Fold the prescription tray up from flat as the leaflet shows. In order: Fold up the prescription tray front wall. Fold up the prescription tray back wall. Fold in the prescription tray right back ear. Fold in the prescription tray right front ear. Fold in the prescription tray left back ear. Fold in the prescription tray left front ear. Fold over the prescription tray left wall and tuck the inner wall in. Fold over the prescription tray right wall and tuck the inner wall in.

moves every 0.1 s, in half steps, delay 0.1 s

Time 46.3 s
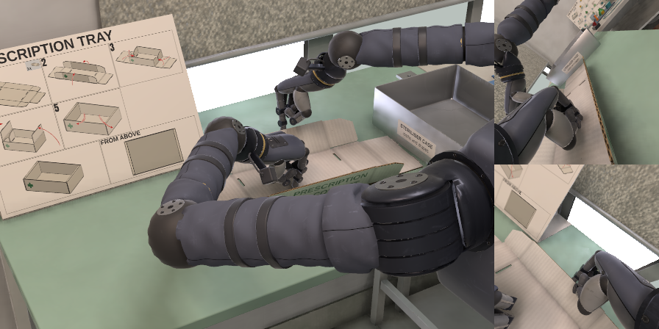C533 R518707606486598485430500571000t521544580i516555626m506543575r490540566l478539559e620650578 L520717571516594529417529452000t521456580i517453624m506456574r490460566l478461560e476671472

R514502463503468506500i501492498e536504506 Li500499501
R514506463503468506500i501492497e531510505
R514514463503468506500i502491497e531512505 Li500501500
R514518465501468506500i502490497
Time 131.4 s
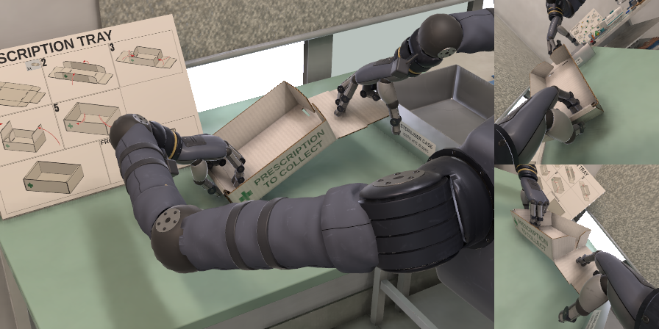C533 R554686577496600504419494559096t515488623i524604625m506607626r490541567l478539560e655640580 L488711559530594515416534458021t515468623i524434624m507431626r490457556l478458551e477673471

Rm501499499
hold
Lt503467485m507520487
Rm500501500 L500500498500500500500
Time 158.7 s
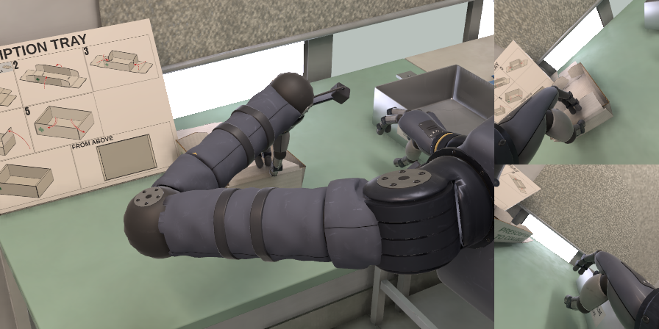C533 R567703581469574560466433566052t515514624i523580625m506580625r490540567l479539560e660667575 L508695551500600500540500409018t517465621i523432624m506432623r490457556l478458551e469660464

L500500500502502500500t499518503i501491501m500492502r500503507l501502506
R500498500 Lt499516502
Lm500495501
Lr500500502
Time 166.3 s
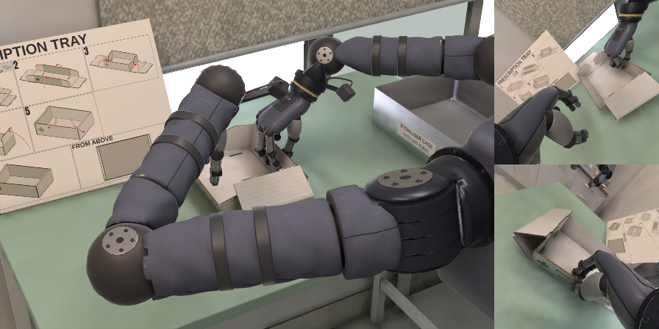C533 R513710580499600500410499457000t515541623i523554625m506554624r490540560l479540554e610655574 L482680528500600500540501408046t515484624i524422625m506423625r490460566l479460559e464651431

hold
hold
R504504499r499501499l500501499
R508498499
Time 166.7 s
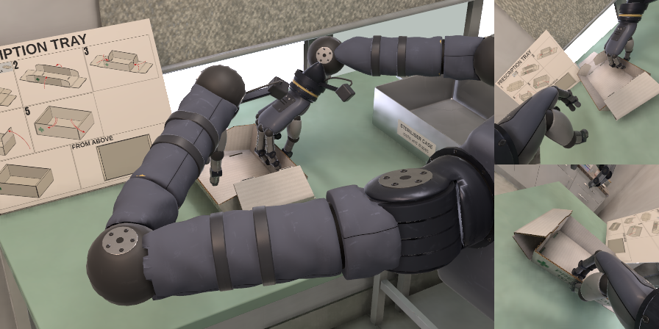C533 R513710580499600500410499457000t515541623i523554625m506554624r490541557l479541552e610655574 L482680528500600500540501408046t515484624i524422625m506423625r490460566l479460559e464651431

R517496495
R527496491r500501499
R529498489500502500500
R524498488500508500500e533486513
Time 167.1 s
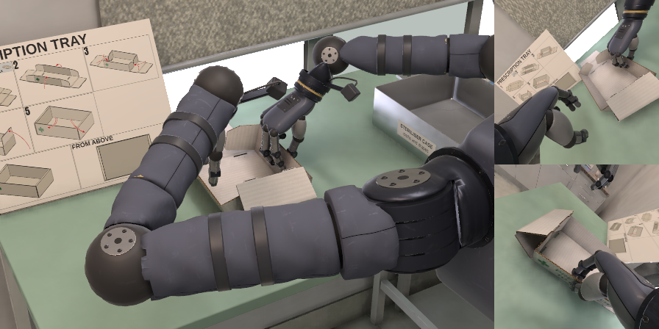C533 R515710579500600500410500457000t515541623i523555625m506555624r490542557l478542551e614655575 L481680528500600500540500408046t515484624i524422625m506423625r490460566l479460559e464651431

R514500488500520498500
R506500485500530498500
R499500480500534500500
R499498480500536500500
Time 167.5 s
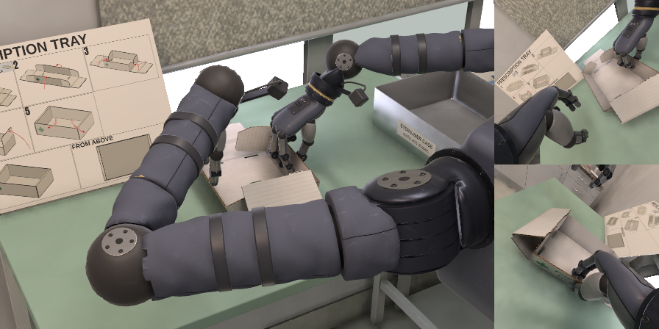C533 R520710576500600500405500469000t515541623i523554625m506555625r490543556l478542551e620652578 L482680528500600500540500408046t515484624i524422625m506423625r490460566l479460559e464651431

R501498480500538500500
R499500482500538500500
R499500482500538500500
R499500480500538500500
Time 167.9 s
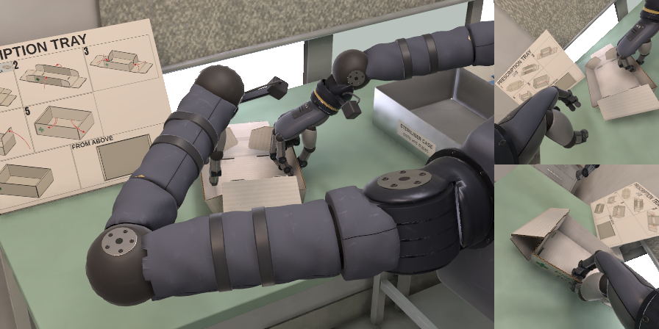C533 R520710572500600500400500496000t515541623i523554625m506555625r490543556l478542551e622647579 L482680528500600500540500408046t515484624i524422625m506423625r490460566l479460559e464651431

R499500480500538500500e488480498
R501500480500538498500 Le500494500
R499498480500536500500
R499500480500536500500
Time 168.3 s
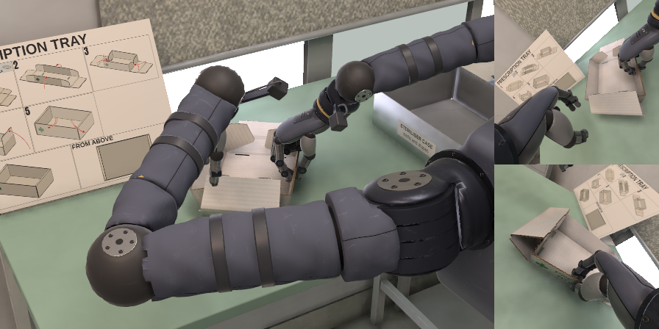C533 R520710568500600500403500524000t515541623i523554625m506555625r490543556l478542551e620643579 L482680528500600500540500408046t515484624i524422625m506423625r490460566l479460559e464651431

R499502480500538500500
R499498482500538500500
R499498482500538500500
R499500482500538500500
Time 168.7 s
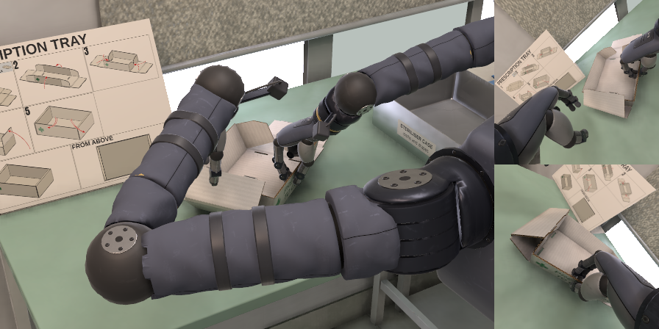C533 R519710564500600500413500550000t515541623i523554625m506555625r490543556l478542551e616644577 L482680528500600500540500408046t515484624i524422625m506423625r490460566l479460559e464650431

R499500480500538500500
R499500480500536498500 L500500500
R499500480500536498500e461498484
R499500480500538500500
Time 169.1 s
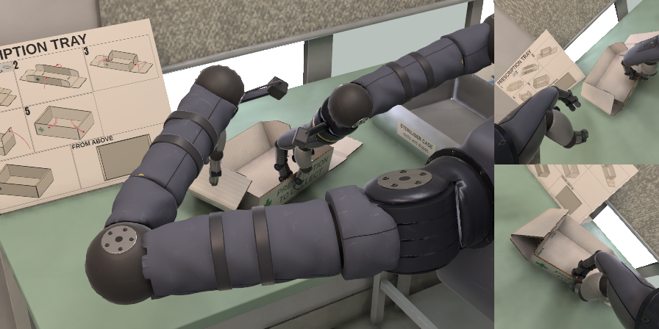C533 R519710560500600500430500572000t515541623i523554625m506555625r490543556l478542551e609646575 L482680528500600500540500408046t515484624i524422625m506423625r490460566l479460559e464650431

R499500482500538500500
R499502482500534498500
R500506488500520498500
R501508496
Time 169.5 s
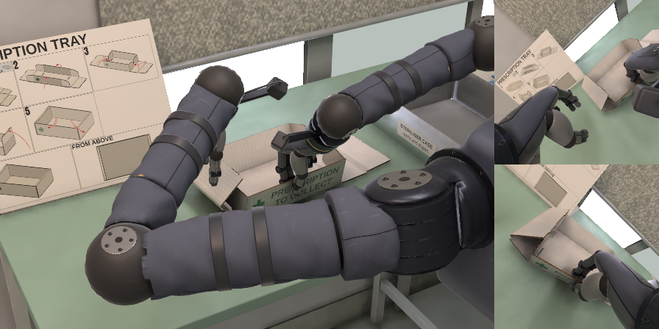C533 R519710556500600500452500588000t515541623i523554625m506555625r490543556l478542551e602647571 L482680528500600500540500408046t515484624i524422625m506423625r490460566l479460559e464650431

R500506500500502500500
hold
hold
hold
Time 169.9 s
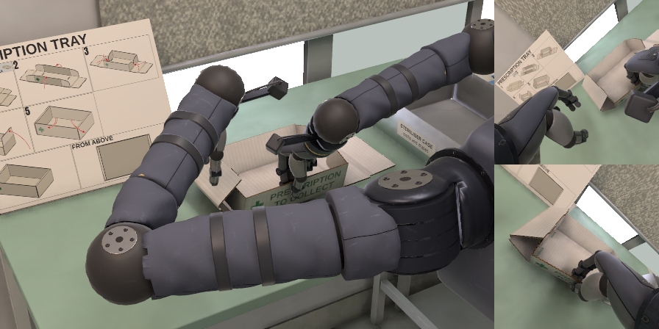C533 R519710555500600500456500590000t515541623i523554625m506555625r490543556l478542551e600647570 L482680528500600500540501408046t515484624i524422625m506423625r490460566l479460559e464650431

R500502502t502509497i499495498m500495498
Rt501500500i500501500m500499500
R500500502t500499500i500502500m500502500
R502498500i500501500m500501500
R500496500t500500499i500501500m500502500
R502488500m500500499
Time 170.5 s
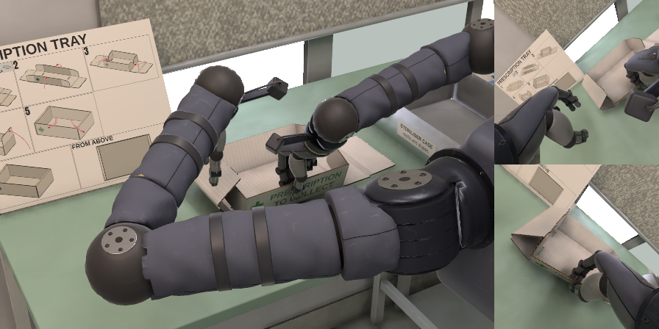C533 R519710555500600500455500590002t515539624i523556625m506557625r490543556l478542551e601647571 L482680528500600500540500408046t515484624i524422625m506423625r490460566l479460559e464650431

R508470501t500491500i500509500m500509500r500499502l500499501
R517452503t500493500i500505500m500505500r500499504l500498504
R528448512504498501500t500488501i500510501m500509501l500499503e529464517
R542456523509496505500t500495501i500504501m500503501r500497504l501498503e544468521 L507502503500498498500
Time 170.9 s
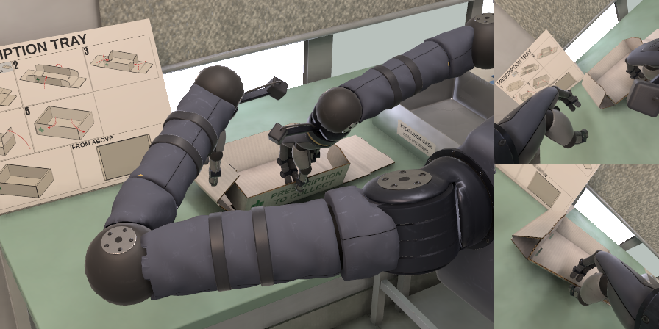C533 R520704555500600500455500589015t515533624i523562625m506563625r490542558l478540553e602644572 L481680528500600500540500408046t515484624i524422625m506423625r490460566l479460559e464650431

R557468539513492508500t500492500i500508500m500507500r500499505l501499504e570474529 L534512521499496496500
R571478551518490509500t500497500i500503500m500503500e586482530 L566522542501494496500
R579484560520490511500t500493500i500507500m500507500r500501503l500501503e600486528 L580528554503492493500
R581486558520492513500t500497500i500503500m500503500r500500502l500500502e603490521 L582528553503492493500
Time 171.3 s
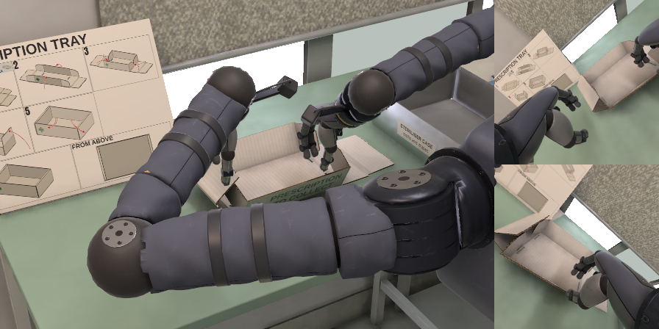C533 R532697563494599510451489587029t515525624i523569625m506569625r490540564l479539558e616638577 L488683532502600501542500409046t515484624i524422625m506423625r490460566l479460559e464652438

R577494550525492514500t501494500i500506500m500506500e600500514 L579528550503492493500
R574504542527494516500t501497500i500503500m500503500e597514508 L577528548503492493500
R575518538529496517500t500495500i500505500m500505500e589528501 L570538541503494493500
R575526534530498519500 L557542535503494495500t500499500
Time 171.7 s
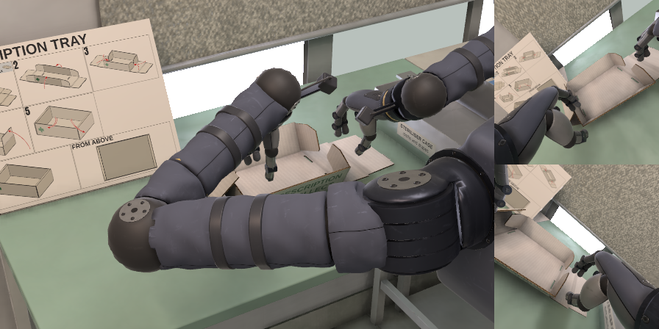C533 R548695575483595527449468580041t515519624i524575626m506575625r490540566l478539559e638639581 L506689543507600503548499412046t515484624i524422625m506423625r490460566l479460559e467658456

R572530531532498519500t500496500i500503500m500503500 L532544521t501495500i500502500m500502500r500500499
R567528527530498519500i500502500e577534487 L511536506t500499500i500501500m500501500r499500500
R541518515518500513500e545520490 L500520498
R513506504 Lr500500501
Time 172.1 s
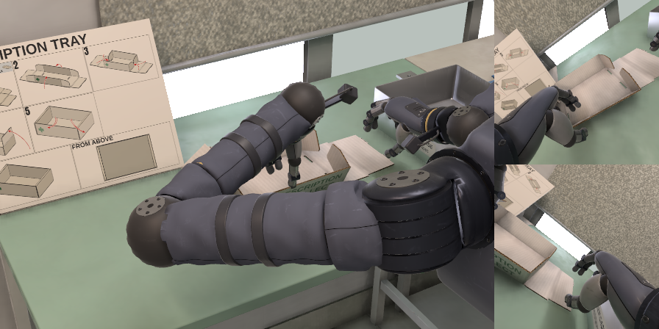C533 R563700583469583546454444569048t515515624i524578626m506578625r490540566l478539560e657646579 L514698549509599504550499413043t515481624i524423625m506424625r490460566l479460559e470664463

hold
hold
hold
hold
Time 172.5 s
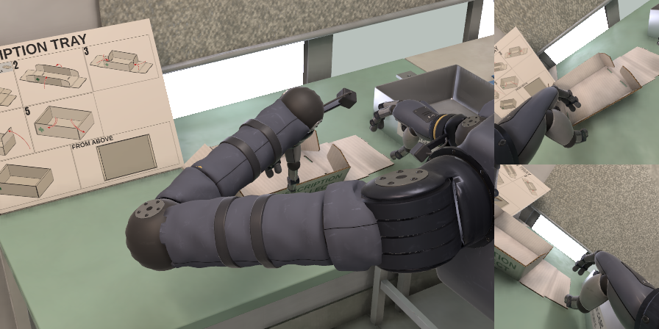C533 R565701584467581549455441568049t515515624i524579626m506579625r490540566l478539560e658647579 L513699548509599505550499413044t515483624i524423625m506424625r490460566l478460559e470664463

L502498500
hold
R500500500 L500498500
hold
hold
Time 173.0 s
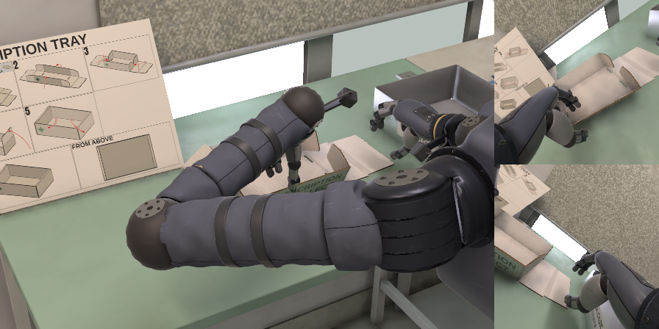C533 R565701584467581549455441568049t515515624i524579626m506579625r490540566l478539560e658647579 L514698548509599505550500413044t515483624i524423625m506424625r490460566l478460559e470664463

hold
R498510502511500506500t500499500i500501500m500502500 L499512508t500498500i500501500m500501500
R495520505518500511500 L499526516500502500500t501492499i500503500m500504499r500500498l500500499
R496516503513500508500i500501500 L498536514t500495500i500504500m500505500r500500499l500501500
Rt500499500 L497538509t500496500i500504500m500505500
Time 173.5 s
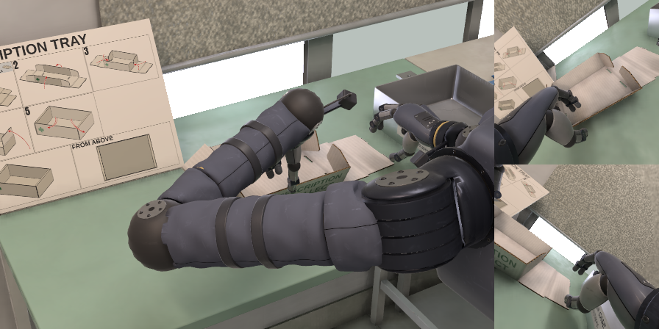C533 R564703585464576554458435563051t515514624i524579626m506580625r490540566l478539560e657651579 L514701550509599505549500413041t515480624i524424625m506425625r490460566l478460559e471665463

R500500500 L497540505t500498500i500504500m500504500r500500501
L497536505t500498500i500504500m500503500
R500500500 L499522504t500497500i500501500
L500508502t500491498i499504499m500504498r500500498l501499498
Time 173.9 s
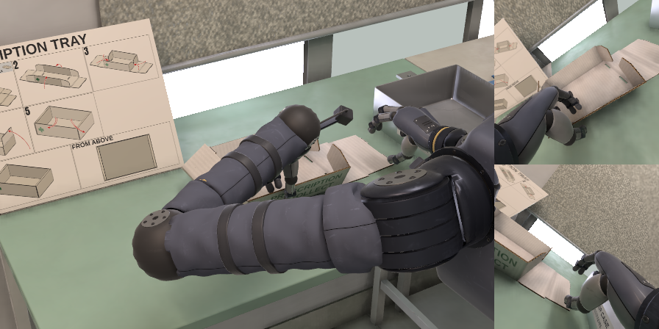C533 R564704585463574556459433562052t515513624i524580626m506580625r490540566l478539560e657652579 L513709552509599504549499413031t515476624i524430625m506431625r490460566l478461559e472669463

Lt500499500i500501500m500501500r499500500l501500500
Lt500494499i500504500m500504499r500500498l500499499
Lt500500501m500502501r500500501l500500501
Li500503501m500503501l500500501
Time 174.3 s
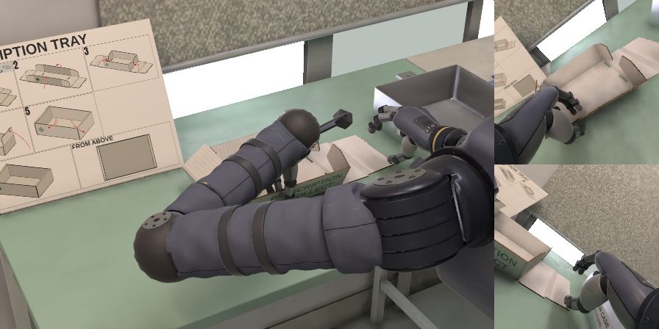C533 R564704585463575556459433562052t515513624i524580626m506580625r490540566l478539560e657652579 L513710552509599505549500413023t515471623i524432625m506433624r490460565l479461559e472670463

Lt500499501i500503500m500503501
L500500500t500498500i500504500m500504500
Lt500497500i500505500m500505500
Lt500497500i500504500m500505500
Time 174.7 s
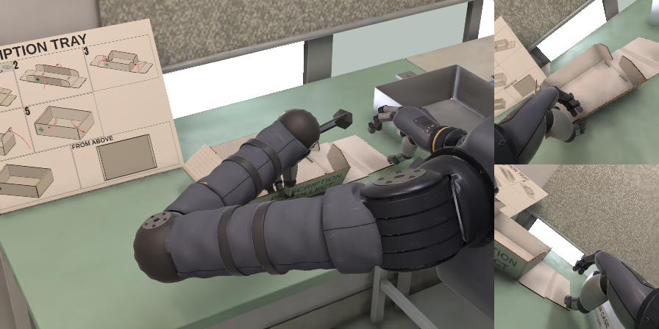C533 R564704585463575556459433562052t515513624i524580626m506580625r490540566l478539560e657652579 L513710552509599505549500413017t515469624i524437625m506438625r490460566l479461559e472670463

Lt500497500i500505500m500505500
Lt500497500i500505500m500505500
L500500500t499497500i500505500m500505500
Lt499497500i500505500m500505500
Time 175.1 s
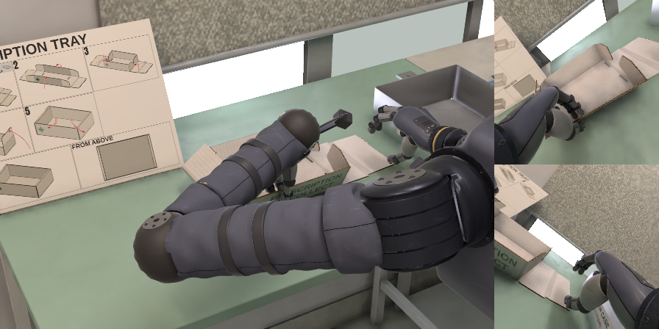C533 R564704585463575556459433562052t515513624i524580626m506580625r490540566l478539560e657652579 L513710552509599505549500413008t516466624i524442625m506444625r490460566l479461559e472670463

Lt500501500i500505500m500500499
Lt501496499i499502499m500503498
Lt501487496i499504498m499506497r500500498l500500498
Lt502479492i498507496m499509496r500500497l501500497
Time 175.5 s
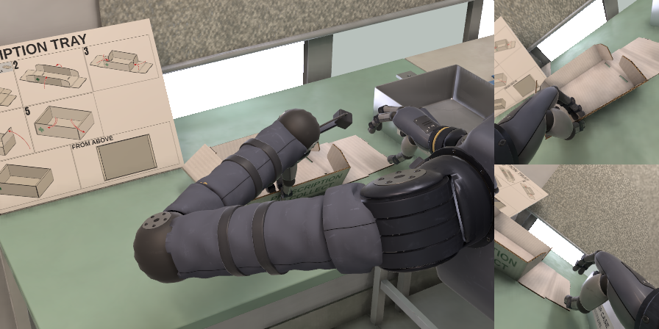C533 R564704585463575556459433562052t515513624i524580626m506580625r490540566l478539560e657652579 L513710552509599505549500413004t515466624i524447626m506446625r490460566l479461559e472670463

Li498509496m499510495
Li498509496m500511495r500500497l501499497
L498504502r500500497
L497508507l500500498
